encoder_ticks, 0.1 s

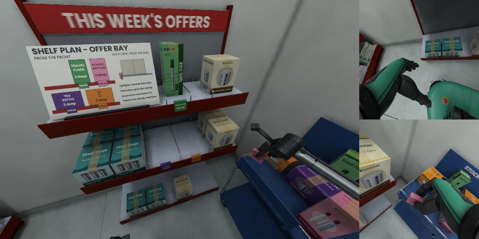R joints 1 62 -11 120 23 -80 89, 446 -370 958, 17 13 -98, 62 -78 0, 9, tips 15 35 124, 23 59 125, 7 59 125, -10 41 57, -22 41 52. L joints -32 38 -30 98 -20 -44 113, 165 257 625, -4 -31 -95, -65 -71 26, 96, tips 15 12 123, 21 -106 124, 4 -106 125, -12 -107 122, -28 -104 102. Torso joints 357. Base. Head 0 36. Camera 101 0 1428, 79 0 -61, 0 -100 0
2054,2749,1919,3419,2314,1142,3065,9,15,35,124,23,59,125,7,59,125,-10,41,57,-22,41,52,1679,2483,1708,3161,1823,1551,3330,96,15,12,123,21,-106,124,4,-106,125,-12,-107,122,-28,-104,102,357,0,0,2048,2049,2456

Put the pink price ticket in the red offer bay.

2128,2762,1920,3462,2400,1120,2964,0,17,55,117,22,50,122,6,49,120,-11,42,56,-21,41,51,1679,2483,1709,3162,1823,1551,3330,96,15,12,123,21,-106,124,4,-106,125,-12,-107,122,-28,-104,102,357,0,0,2048,2049,2457
